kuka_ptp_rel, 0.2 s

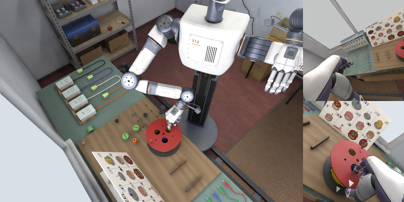R joints 54 21 -107 119 14 -108 127, 364 -49 110, 4 0 -100, 91 -41 4, 26, tips 15 18 124, 16 74 125, 6 45 63, -10 42 56, -22 42 51. L joints 129 88 -58 143 119 -110 60, 250 300 568, 0 0 -100, -100 0 0, 96, tips 15 12 123, 21 -106 124, 4 -106 125, -13 -107 122, -28 -104 102. Torso joints 826. Base. Camera 908 164 1177, -49 -32 -81, -46 89 -7

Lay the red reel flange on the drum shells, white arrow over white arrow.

R: PTP_REL {A1 -0.37, A2 -0.04, A3 -0.27, A4 -0.70, A5 -0.46, A6 0.60, A7 0.06}
R: GRIP(10.8)
R: SET_thumb({thumb_x 0.8, thumb_y 1.1, thumb_z 0.0})
